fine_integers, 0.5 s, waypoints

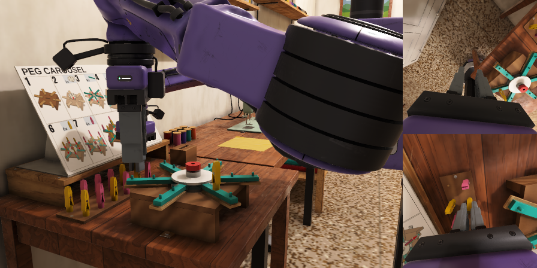R 580 37 70, 1 1 -100, -100 6 -1, 11. L 353 376 217, 0 0 -100, 41 -91 0, 28. Base. Camera 69 793 346, 38 -90 -21, -92 -39 -1
58007,3718,6968,-21467,22796,-15,1103,35334,37593,21713,-30704,-6612,-8,2759,0,0,0

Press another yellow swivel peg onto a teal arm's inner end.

50688,4748,17750,-16914,26396,65,1,35291,37572,21752,-30703,-6612,-20,2759,1,-6,2
